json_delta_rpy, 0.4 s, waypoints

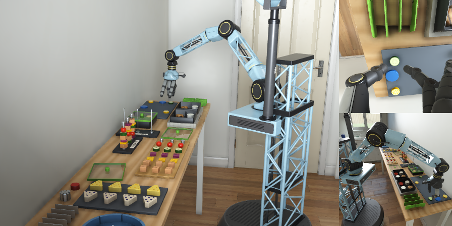R 837 -76 961, -1 4 -100, -36 93 4, 42, tips 0 -33 176, 30 124 157, 0 31 178, -30 124 157. Base. Camera -1099 2315 1688, 61 -75 -27, -77 -63 0

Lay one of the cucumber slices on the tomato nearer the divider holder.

{"arm": {"position": {"x": 1.9, "y": -0.3, "z": -48.7}, "rotation": {"roll": 0.0, "pitch": 0.0, "yaw": 4.5}, "thumb": {"thumb_x": 0.0, "thumb_y": -0.1, "thumb_z": -0.1}, "index": {"index_x": 0.0, "index_y": 0.1, "index_z": -0.1}, "middle": {"middle_x": 0.0, "middle_y": 0.1, "middle_z": -0.1}, "ring": {"ring_x": 0.0, "ring_y": 0.1, "ring_z": 0.3}}, "base": {"forward": 0.1, "left": 0.0, "turn_left": 0.0}}
